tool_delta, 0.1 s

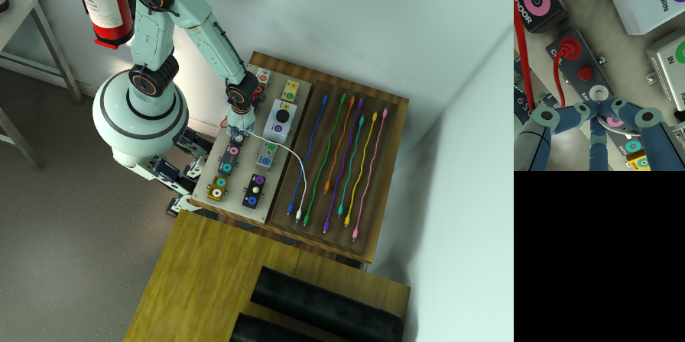R 42 1330 771, 1 100 1, 20 1 -98, 1, tips 0 -9 145, 7 3 145, -7 3 145. Base. Camera 2196, 7 90 43, 100 -8 0

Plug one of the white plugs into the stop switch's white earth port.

R500500507500500500499t500507497i489495494m511495494 B500500500
